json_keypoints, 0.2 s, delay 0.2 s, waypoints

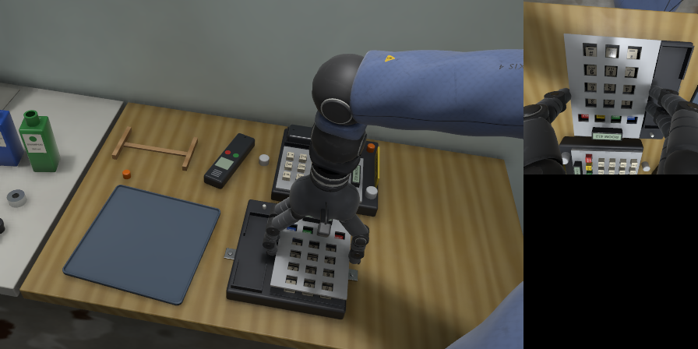R 608 -218 69, 0 1 -100, -8 100 1, 125, tips 0 -77 177, 15 71 178, -15 71 178. Base. Camera 40 -224 806, 69 13 -71, 25 -97 6
{"arm": {"points": [608.2, -218.5, 188.7, 613.9, -289.9, 68.2, 602.3, -145.2, 69.3], "thumb": [0.0, -76.6, 177.0], "index": [15.2, 71.0, 178.1], "middle": [-15.2, 71.0, 177.9]}, "base": [0.0, 0.0, 0.000]}

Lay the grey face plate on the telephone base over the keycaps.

{"arm": {"points": [607.9, -217.9, 184.7, 615.8, -281.9, 64.4, 604.3, -152.2, 65.1], "thumb": [0.0, -64.3, 178.8], "index": [15.2, 61.5, 179.2], "middle": [-15.2, 61.4, 178.9]}, "base": [0.1, 0.1, 0.000]}
